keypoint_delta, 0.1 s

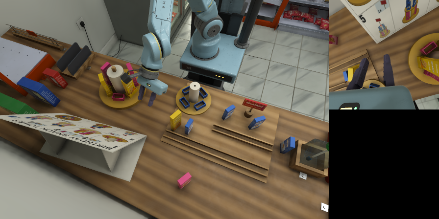R -125 579 372, -36 80 -47, -80 -1 60, 36. Base. Camera 1604, -6 87 48, 100 7 0

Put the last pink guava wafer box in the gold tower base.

R531499453490498499493498503
